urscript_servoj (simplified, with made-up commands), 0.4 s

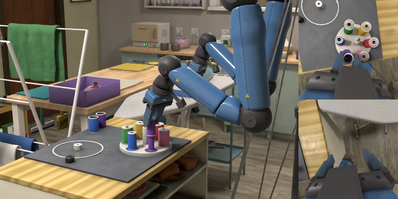R joints 17 2 123 6 -105 -14, 474 -312 143, 35 -1 -94, -1 -100 0, 94. L joints -3 -16 136 7 -96 -15, 399 174 131, 40 -14 -91, -34 -94 0, 31. Torso joints 782. Base. Camera -383 1543 604, 48 -84 -24, -87 -50 -1
right: servoj([0.2925, 0.0294, 2.1408, 0.0975, -1.8283, -0.2415])
right: rq_move(0)
left: servoj([-0.0447, -0.2776, 2.3724, 0.1218, -1.6746, -0.2593])
left: rq_move(172)
set_torso([0.782])
set_base([0.000, 0.000, 0.0000])

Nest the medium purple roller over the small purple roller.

left: servoj([-0.0433, -0.3276, 2.2510, 0.1220, -1.5045, -0.2812])
left: rq_move(179)
set_base([0.000, 0.000, 0.0001])
